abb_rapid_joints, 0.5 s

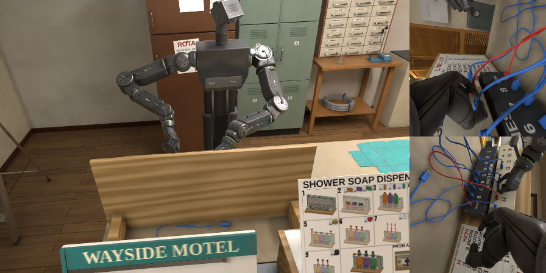R joints 24 77 -54 130 5 -45 15, 470 -306 186, 56 -47 -69, 64 77 0, 16, tips 14 20 90, 14 60 92, 6 37 62, -8 34 55, -18 33 50. L joints 55 9 -63 72 46 -38 -48, 637 -94 194, 68 -6 -73, -2 100 -9, 0, tips 16 -30 90, 16 -46 90, 5 -38 53, -9 -35 47, -18 -35 43. Torso joints 816. Base. Camera 1642 -184 1019, -84 4 -54, 7 100 -4
T_ROB_R: MoveAbsJ [23.9,77.3,-53.6,129.6,5.1,-45.4,15.4], vmax, fine, tool0;
T_ROB_R: g_MoveTo 15.8;
T_ROB_R: Set_thumb [14.1,19.7,90.4];
T_ROB_R: Set_index [14.3,59.6,91.9];
T_ROB_R: Set_middle [5.5,36.6,62.4];
T_ROB_R: Set_ring [-8.2,33.6,55.4];
T_ROB_R: Set_little [-18.0,32.6,50.1];
T_ROB_L: MoveAbsJ [55.0,8.8,-62.7,71.7,46.5,-37.9,-47.7], vmax, fine, tool0;
T_ROB_L: g_MoveTo 0.0;
T_ROB_L: Set_thumb [16.2,-29.8,89.6];
T_ROB_L: Set_index [16.1,-46.0,90.2];
T_ROB_L: Set_middle [5.4,-37.9,52.5];
T_ROB_L: Set_ring [-8.8,-35.4,47.2];
T_ROB_L: Set_little [-18.3,-35.5,42.9];
Set_torso [815.8];
Set_base [0.0,0.0,0.0];

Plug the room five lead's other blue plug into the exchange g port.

T_ROB_R: MoveAbsJ [15.0,76.2,-43.5,123.8,19.9,-33.6,-3.6], vmax, fine, tool0;
T_ROB_R: g_MoveTo 15.7;
T_ROB_R: Set_thumb [14.2,19.3,90.9];
T_ROB_R: Set_middle [5.5,36.6,62.5];
T_ROB_R: Set_little [-17.8,33.1,49.7];
T_ROB_L: MoveAbsJ [54.3,9.7,-62.3,74.5,44.4,-39.3,-45.6], vmax, fine, tool0;
T_ROB_L: g_MoveTo 7.8;
T_ROB_L: Set_thumb [15.0,-23.9,90.6];
T_ROB_L: Set_index [14.9,-55.2,91.2];
T_ROB_L: Set_middle [5.4,-36.9,60.6];
T_ROB_L: Set_ring [-8.8,-34.2,54.5];
T_ROB_L: Set_little [-17.3,-33.5,47.9];
Set_base [0.1,0.0,0.0];
